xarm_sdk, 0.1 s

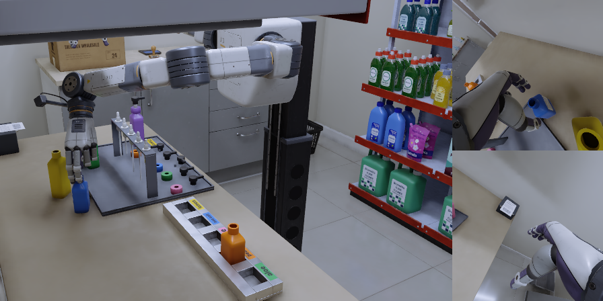R 491 -434 325, 0 0 -100, 100 0 0, 96, tips 15 -12 123, 21 106 124, 4 106 125, -13 107 122, -28 104 102. L 660 198 112, -1 0 -100, -28 -96 0, 67, tips 15 -6 124, 24 -88 125, 6 -88 125, -10 -40 66, -21 -39 59. Base. Camera 792 1346 640, -40 -83 -39, -90 43 1
right.set_servo_cartesian([491.2, -434.5, 325.0, -180.0, 0.0, 90.0])
right.set_gripper_position(850)
right.move_thumb(15.0, -12.0, 123.1)
right.move_index(21.1, 105.6, 124.2)
right.move_middle(4.0, 106.3, 125.3)
right.move_ring(-12.5, 106.7, 121.6)
right.move_little(-28.1, 104.4, 102.2)
left.set_servo_cartesian([660.2, 197.9, 111.6, 179.8, 0.3, -16.2])
left.set_gripper_position(595)
left.move_thumb(15.1, -5.8, 124.2)
left.move_index(23.6, -87.7, 125.4)
left.move_middle(6.1, -88.2, 125.0)
left.move_ring(-9.8, -40.3, 65.7)
left.move_little(-21.0, -38.7, 59.2)
base.move(0.0, 0.0, 0.0)

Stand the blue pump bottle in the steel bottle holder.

right.set_servo_cartesian([491.7, -434.2, 324.8, -180.0, 0.0, 90.0])
right.move_thumb(14.9, -12.0, 123.1)
left.set_servo_cartesian([660.8, 199.2, 85.6, 179.9, 0.2, -15.4])
left.set_gripper_position(519)
left.move_thumb(15.1, -10.8, 124.2)
left.move_index(23.6, -82.7, 125.4)
left.move_middle(6.0, -83.2, 125.0)
left.move_ring(-9.9, -40.4, 65.8)
left.move_little(-20.7, -38.6, 59.1)
base.move(0.0, 0.1, 0.0)
